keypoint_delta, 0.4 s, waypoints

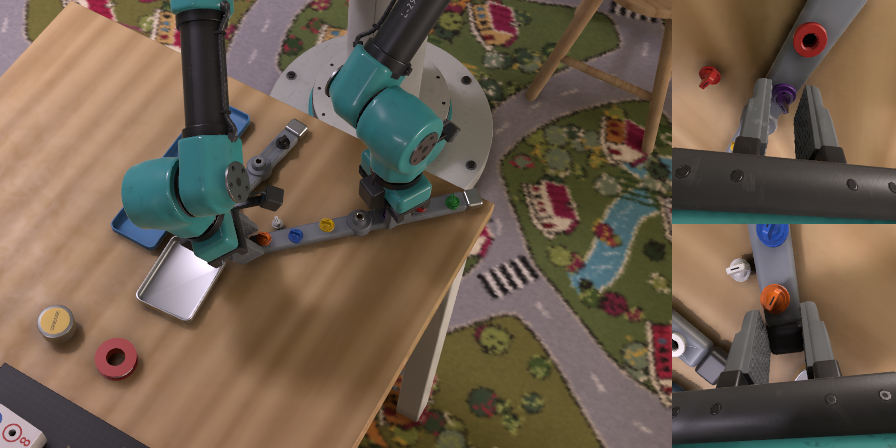R -97 1279 705, 48 87 12, 25 0 -97, 27. L 104 1266 753, 0 100 0, 53 0 -85, 22. Camera 1301, 2 87 50, 100 -2 0

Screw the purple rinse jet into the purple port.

R500500500507500474493500526 L500500500488500519512500482
